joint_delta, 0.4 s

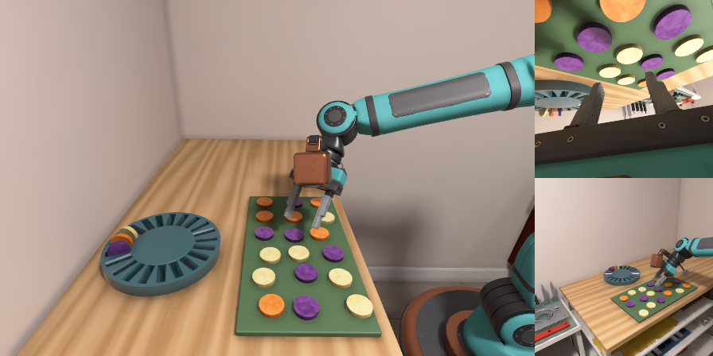R joints 15 -6 114 41 62 -84, 650 -22 87, 38 50 -78, -79 61 0, 58. Base. Camera 757 516 455, -5 -89 -45, -100 5 1

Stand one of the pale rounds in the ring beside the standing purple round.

R490525531591505376500
